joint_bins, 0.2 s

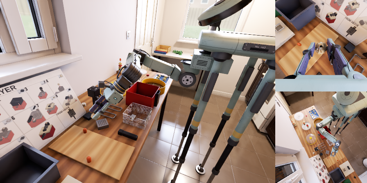R joints -7 106 -84 105 67 -78 -106, 580 532 155, 49 46 -74, 68 -74 -1, 36. Torso joints 618. Base. Camera 248 925 546, 29 -83 -48, -93 -37 7

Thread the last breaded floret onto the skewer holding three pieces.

154 132 135 141 135 126 128 74 128 128 128 128
